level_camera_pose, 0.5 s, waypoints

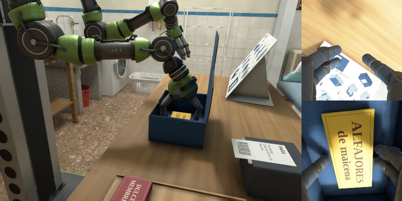R 104 323 646, 0 100 1, -97 0 25, 75, tips 0 -47 145, 12 46 147, -12 46 146. L 160 181 1038, 44 89 -15, -17 24 95, 34, tips 0 26 146, 12 -25 147, -12 -25 146. Base. Camera 1206, 1 37 93, 100 -3 0
R526581411500600501403500525075t500500500i500500500m500500500 L540545510544589485483524595034t500500500i500500500m500500500 B500500500

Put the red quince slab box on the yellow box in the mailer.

R526566411500600501403500525076t500499500 L537544512561578486455549574035 B499501500
